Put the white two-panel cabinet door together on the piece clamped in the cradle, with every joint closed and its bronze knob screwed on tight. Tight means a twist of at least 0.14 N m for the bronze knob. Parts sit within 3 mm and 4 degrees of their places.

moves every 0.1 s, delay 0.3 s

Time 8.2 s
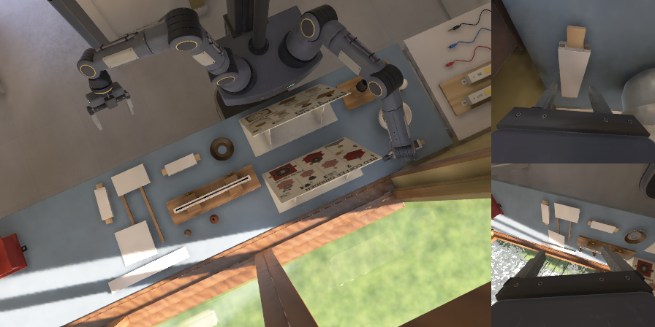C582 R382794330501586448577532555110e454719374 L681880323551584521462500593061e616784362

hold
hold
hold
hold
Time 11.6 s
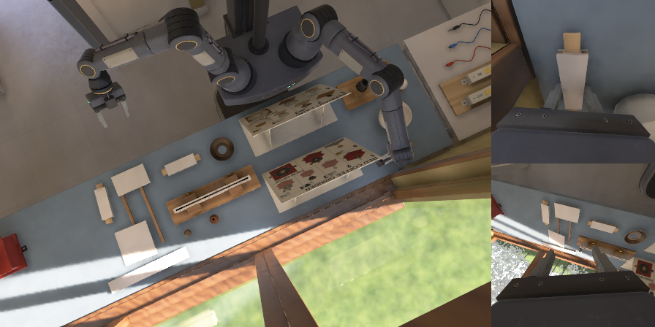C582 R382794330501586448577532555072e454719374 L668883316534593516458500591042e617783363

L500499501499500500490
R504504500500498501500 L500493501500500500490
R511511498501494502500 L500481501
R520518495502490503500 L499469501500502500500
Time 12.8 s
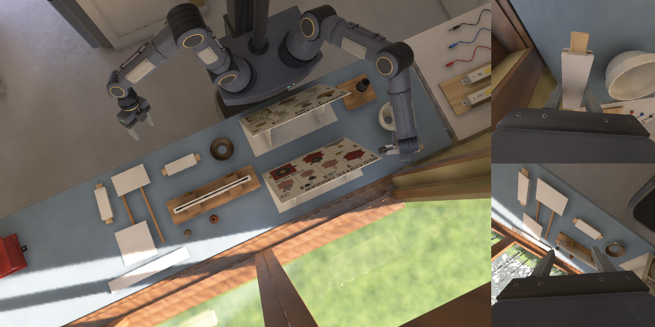C582 R405816323510589455545536582072e456718376 L662852317538592507503491600040e614756374

R536534489501481504500 L485455502509533497500
R537535489501481504500 L485454503509534497500
R537534490500481503500 L484454502509533496500
R537533490500481503500 L484454502509533495500
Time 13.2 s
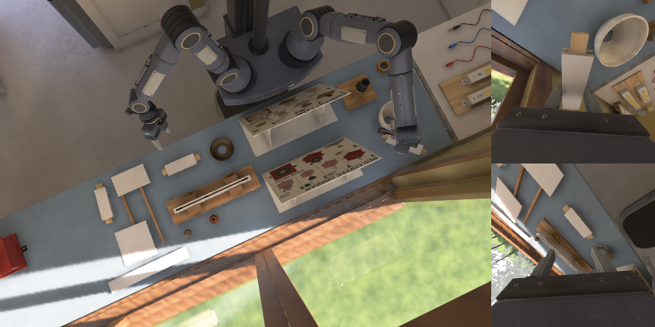C582 R421831318517591461517536592072e451720375 L656833317543590499550478584040e610743385

R536533489500481503500 L484454502510533494500
R534531490499482502500 L485457502510531494500
R533530490499483502500 L486457502510531493500
R527525492499486502500 L488464503509526494500
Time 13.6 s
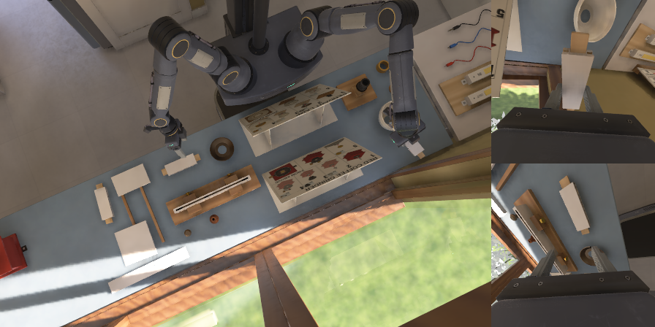C582 R437846313522592467489536593072e441724367 L649813318546588489581464547040e607734396

R520518495499490501500 L491473503507518495500
R512510498499494500500 L495484501504511497500
hold
R501499501500499500500
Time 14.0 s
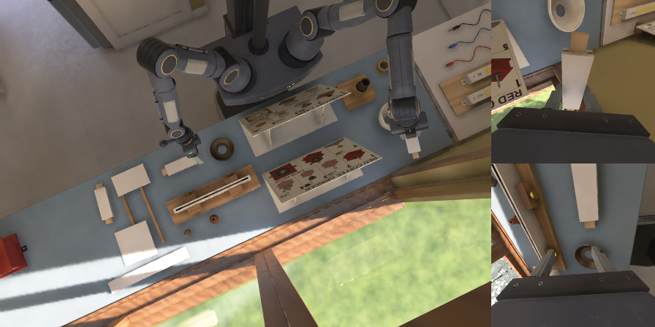C582 R449857309527592471469537588072e433731358 L644798318548586483588452509040e604729404

R500499501
hold
hold
B499498500
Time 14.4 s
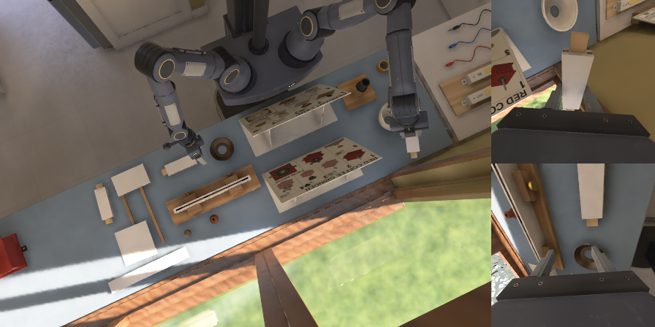C582 R450858309528592472467537587072e432732357 L643797318548586482587452505040e604729404

B496491502
R499499501 B492482505
B487472508
B483464509
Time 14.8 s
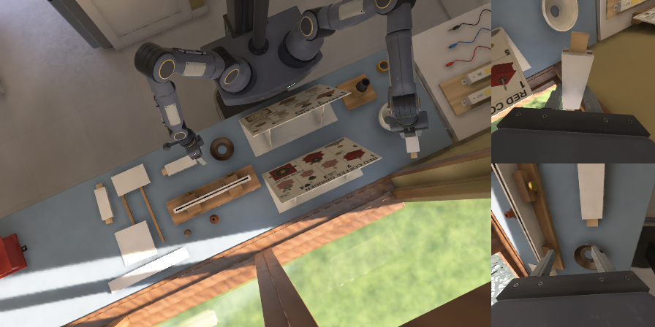C582 R449858309527592472467537587072e430732357 L643797318548586482587452505040e603729405

B480456511
B478449513
B475444515
B473441516
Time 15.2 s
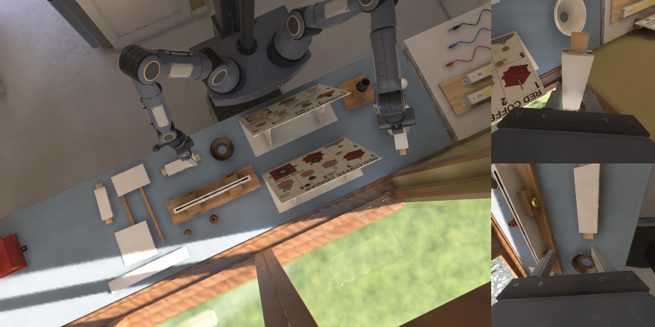C582 R435858307528592472464537586072e416732355 L629797322549586483587452507040e587729407

B472437517
B472437516
B473440516
B473440516
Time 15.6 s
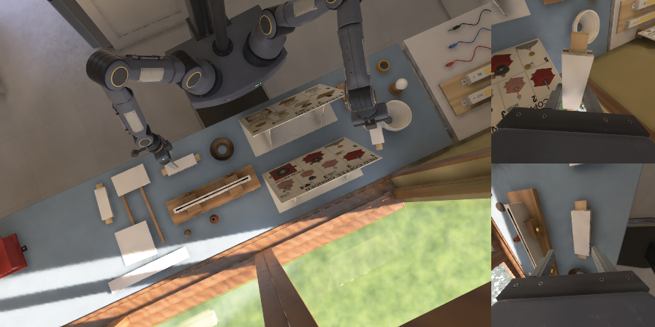C582 R413858303530592474460537584072e391732349 L605797327550586486587452511040e559729410

B475445514
B477449513
B480456512
B484464510
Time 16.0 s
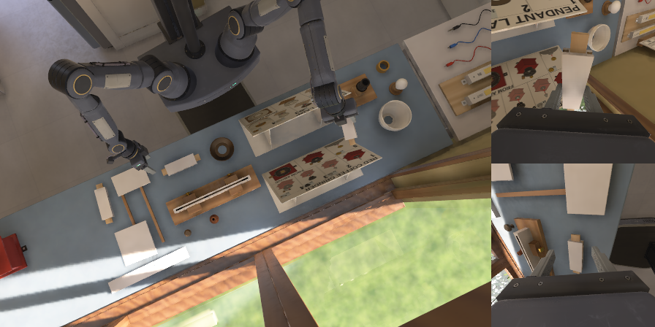C582 R390858298531592475457537582072e367732343 L581797330550586488586451515040e532729411

L501499502 B488474507
B492483504
hold
hold
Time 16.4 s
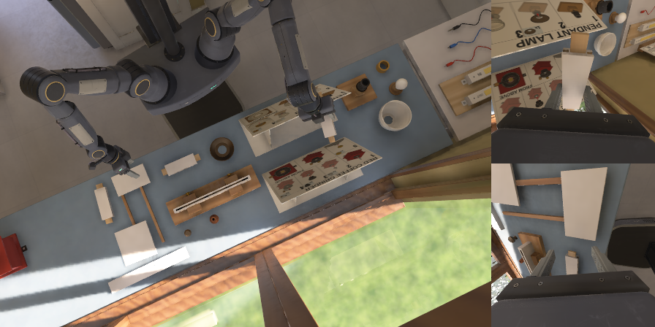C582 R376858294532592476454537581072e352732339 L566797332551586490586451518040e515729412

hold
hold
R498500501
hold
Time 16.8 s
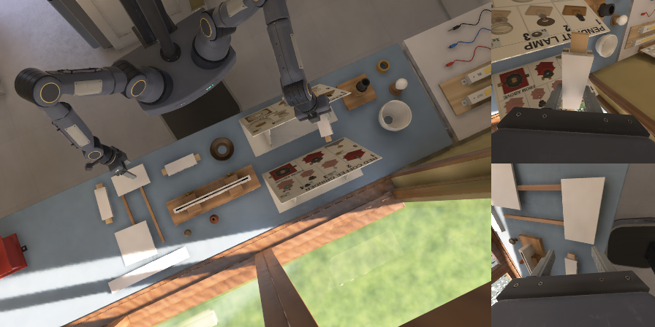C582 R376858294532592476454537581072e350732338 L565797333550586490586452518040e513729412

hold
hold
R513503503503500499500
R528507506507501498500
R543510509511501498500
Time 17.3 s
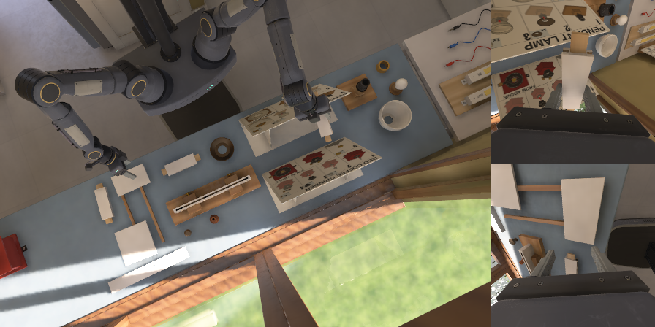C582 R375858294532592476454537581072e350732338 L565797332551586490586452518040e513729412

R554512511514501497500
R558514512515501497500
R559514512516502498500
R557513512515502498500
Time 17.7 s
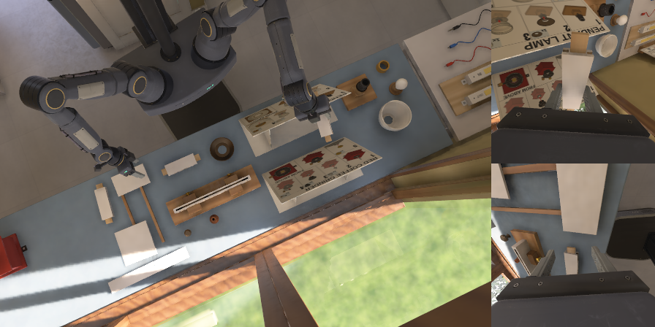C582 R389862296534593487456528585072e358735328 L565797332551586490586451518040e513729412

R554512511514501498500
R542509509511501498500
R528505506507501499500
R513502503
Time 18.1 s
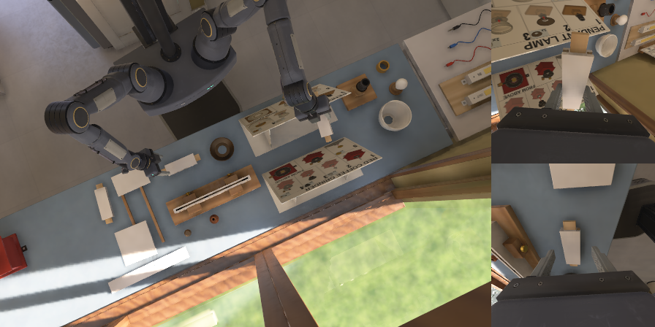C582 R414868301537593508459508591072e375741313 L565797332551586490586452518040e513729412

R504500502501500499500
R500499501
hold
hold
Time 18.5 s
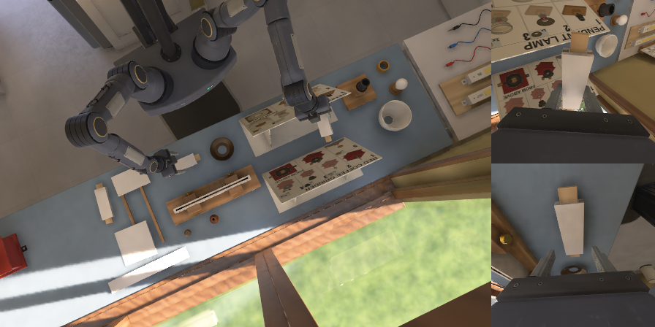C582 R424870303537591516459500591072e380743310 L565797332551586490586452518040e513729412

hold
hold
R499499500
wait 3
R502508502
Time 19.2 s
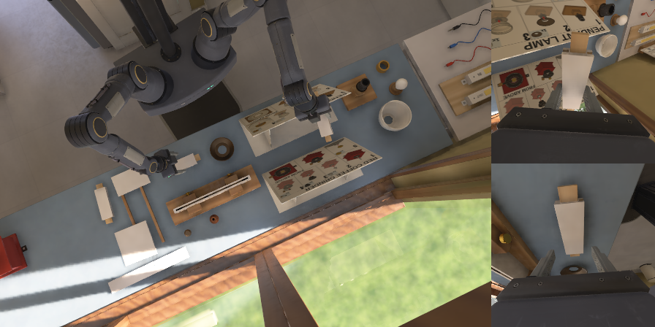C582 R424870303538591517459500591072e380743310 L565797332551586490586452518040e513729412

R504517504
R504519504
R503515502500500500500
R501514502
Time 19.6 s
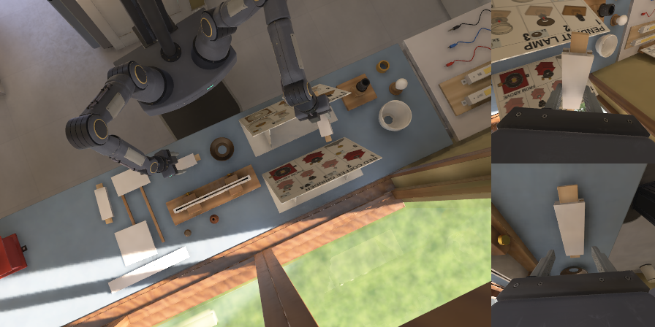C582 R425874304538591517459500591072e380747307 L565797332551586490586452518040e513729412

R500512502
R500511501
R500510500
R500506501
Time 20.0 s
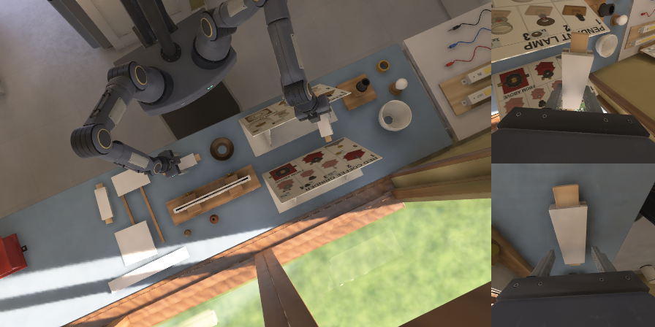C582 R426880305538591517459500591072e381753303 L565797332551586490586452518040e513729412

R500502501
hold
hold
R499499501500500500460
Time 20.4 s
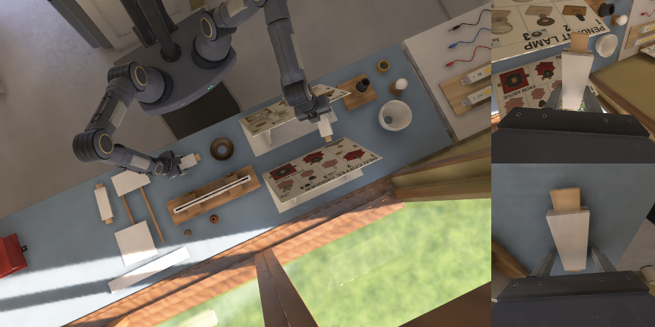C582 R426883304538591517459500591072e380755301 L565797332551586490586452518040e513729412

R499499501500500500460
R500499501500500500460
R500499500500500500460
R500500500500500500460
R499500501500500500490
R499498501500500500490
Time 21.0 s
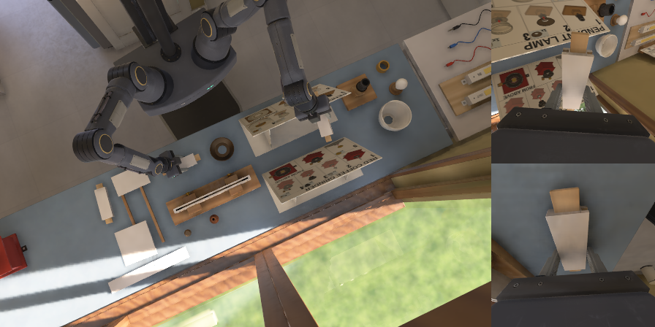C582 R426883304538591517459500591050e380755301 L565797332551586490586452518040e513729412

R500488501500500500490
R502476500498499500500
R510471499492493499500
R520471498485487499500
R530476496479483499500
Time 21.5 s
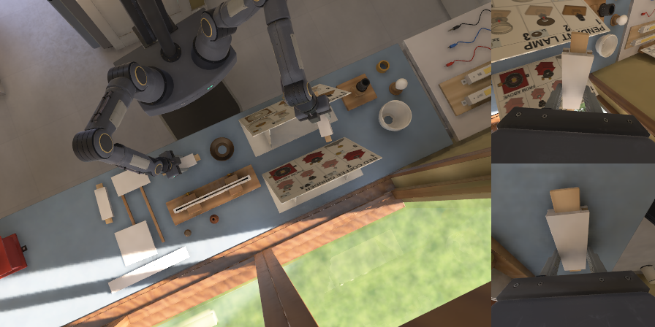C582 R426880304538591517459500591049e381751304 L565797332551586490586452518040e513729412

R535481495475480500500
R537483495473479501500
R537483495473479503500
R536483495473479505500
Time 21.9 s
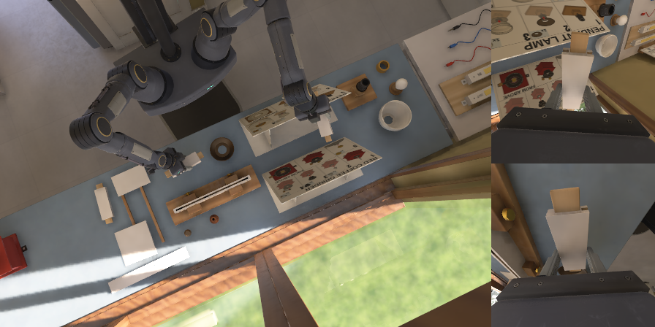C582 R436869303537593502442522578049e387741311 L565797333551586490586452518040e513729412

R536483495473479507500
R536483495474480509500
R536482494474481510500
R537481492473481511500
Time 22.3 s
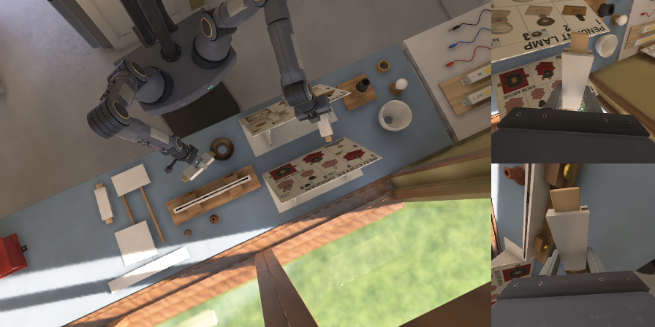C582 R452862300536590476420543542049e408735323 L565797332551586490586452518040e513729412

R538480490472482511500
R541479486470484510500
R541478483470485510500
R542477480469487510500
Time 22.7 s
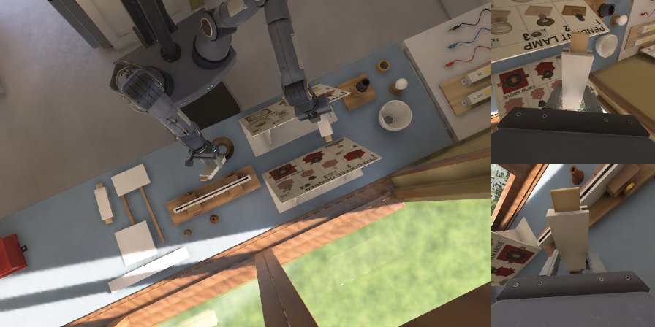C582 R468855297534581452408538500049e432734347 L565797333551586490586452518040e513729412

R540478479470489509500
R535483482473491508500
R527491486479494507500e530546538
R515503492487497504500
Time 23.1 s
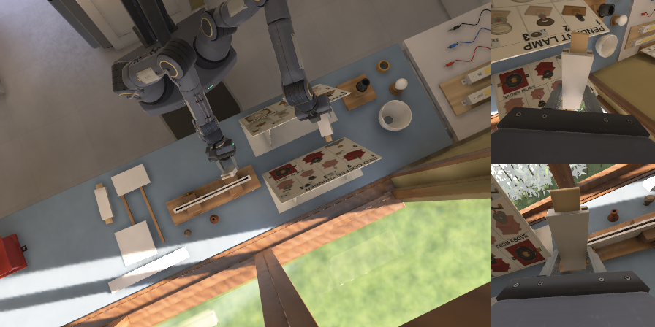C582 R486846290536559428407517468049e452746373 L565797333551586490586452518040e513729412

R504513498495499501500
R498511500
R498505500
hold
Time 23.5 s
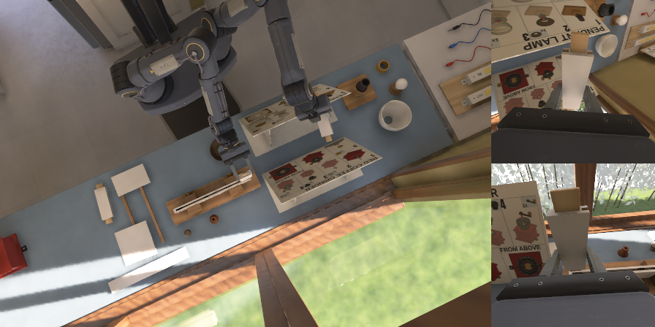C582 R496844285538541417409500458049e461761383 L565797333550586490586452518040e513729412

hold
hold
hold
R498499500
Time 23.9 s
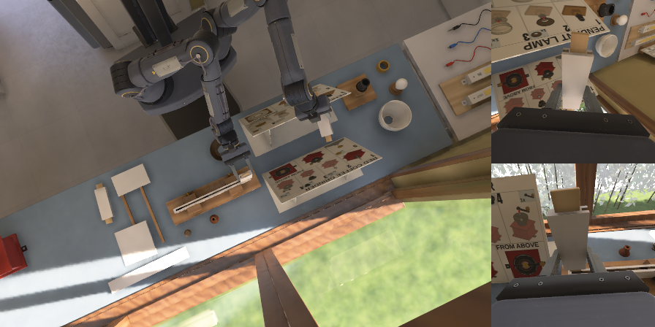C582 R496846285538542417409500458049e461762382 L565797333551586490586452518040e513729412

R497499500
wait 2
R499499500
hold
R498500500
R498502501
R497504501
R497504501
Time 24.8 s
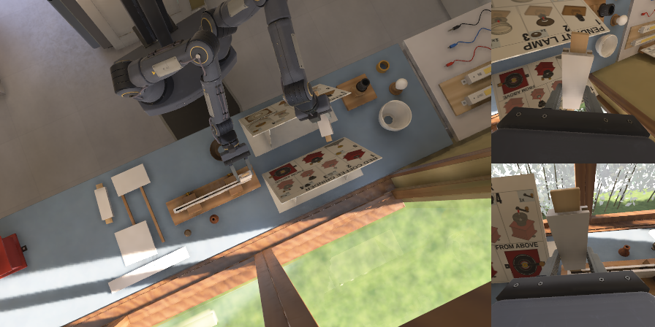C582 R496846284538542417409500458049e461762382 L565797333551586490586452518040e513729412

R498504500
R499505500
R499505501
R498504501
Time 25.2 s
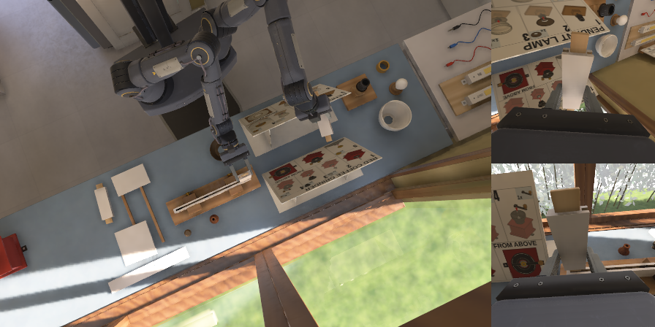C582 R495848285538542417409500458049e462763381 L565797333551586490586452518040e513729412

R498504500
R498505501
R499505501
R499505501
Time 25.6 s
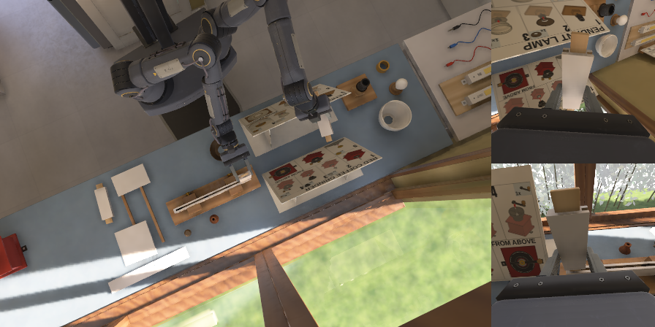C582 R495850285538541417409500458049e463765381 L565797333551586490586452518040e513729412

R498505501
R498504501
R498504501
R498504501
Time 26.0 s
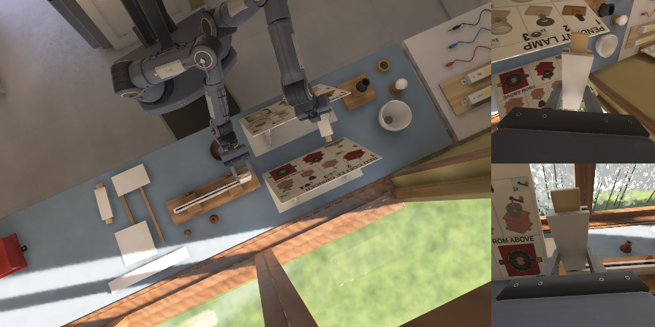C582 R495853285538541417409500458049e464767380 L565797333551586490586452518040e513729412

R499503501
hold
hold
hold
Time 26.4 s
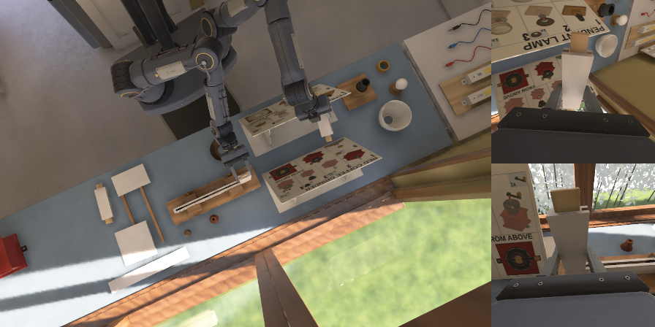C582 R495855285538541417409500458049e465768380 L565797333551586490586452518040e513729412

R499499500500500500500
hold
hold
hold
R499499500500500500522
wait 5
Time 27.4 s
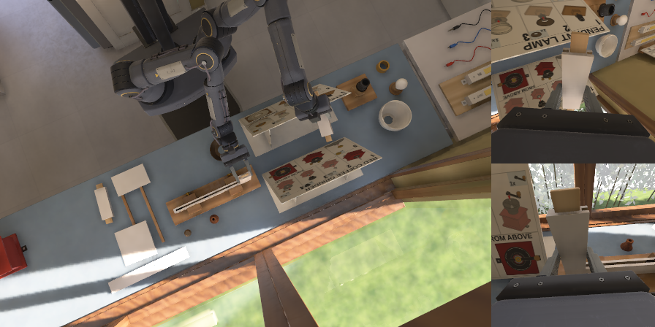C582 R495855284538541417409500458055e464768380 L565797333551586490586452518040e513729412

R496498505
R492493515
R485489525501499502500
R474488527502497507500
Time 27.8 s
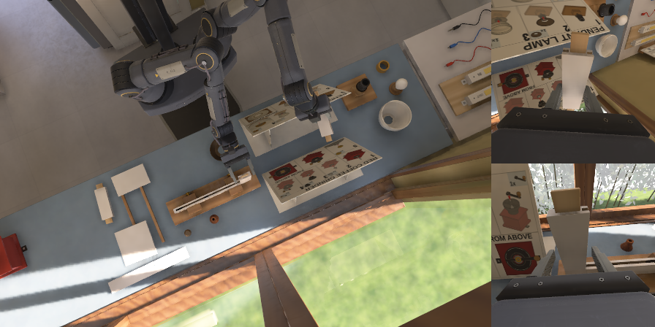C582 R495854285538541417409500458071e464768381 L565797333551586490586452518040e513729412

R462494520505494513500
R450507503509489522500
R443518489511484528500
R439521484512480529500
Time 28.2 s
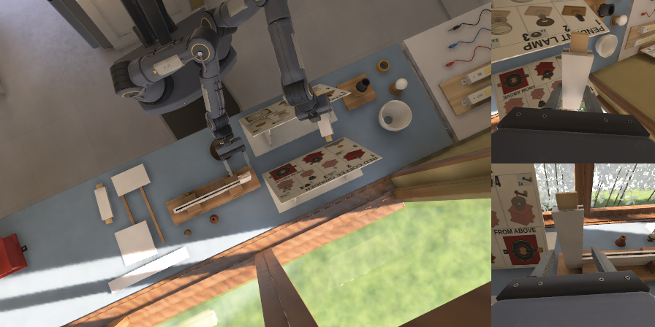C582 R487851294538546419411494455071e458757385 L565797333550586490586452518040e513729412

R439520485512478527500
R439518486511476525500
R439516486508475523500
R438514486506473522500
